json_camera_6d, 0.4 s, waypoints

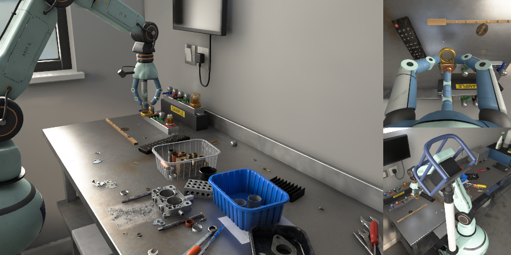R -167 -93 1311, -1 94 34, -1 -34 94, 34, tips 0 -25 146, 21 12 146, -22 13 146. Base. Camera 488, 1 -94 -34
{"arm": {"position": [-0.167, -0.093, 1.311], "rotation": [-1.000, -0.007, -0.018, -0.015, -0.336, 0.942], "gripper": 0.034, "thumb": [0.000, -0.025, 0.146], "index": [0.021, 0.012, 0.146], "middle": [-0.022, 0.013, 0.146]}, "base": [0.000, 0.000, 0.000]}

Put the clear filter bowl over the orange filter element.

{"arm": {"position": [-0.092, -0.105, 1.358], "rotation": [-1.000, 0.000, -0.016, -0.015, -0.340, 0.940], "gripper": 0.019, "thumb": [0.000, -0.017, 0.144], "index": [0.011, 0.006, 0.142], "middle": [-0.011, 0.007, 0.142]}, "base": [0.000, 0.000, 0.000]}
